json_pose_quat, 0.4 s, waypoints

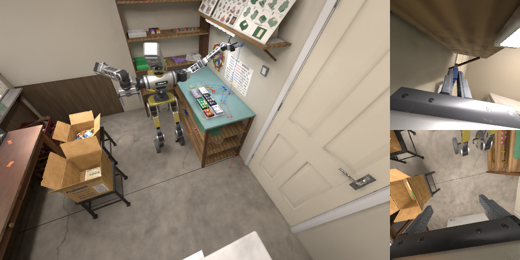R 370 -283 1192, 0 0 -100, 0 100 0, 110. L 150 765 1401, 89 32 31, 34 -94 0, 11. Base. Camera 1380 -213 1882, -62 27 -73, 38 92 2
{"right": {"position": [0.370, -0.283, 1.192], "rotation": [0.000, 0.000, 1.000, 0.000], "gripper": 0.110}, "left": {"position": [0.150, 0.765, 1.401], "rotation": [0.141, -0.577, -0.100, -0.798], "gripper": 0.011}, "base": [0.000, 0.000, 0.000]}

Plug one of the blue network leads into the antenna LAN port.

{"left": {"position": [0.263, 0.757, 1.391], "rotation": [0.141, -0.585, -0.102, -0.792], "gripper": 0.000}}
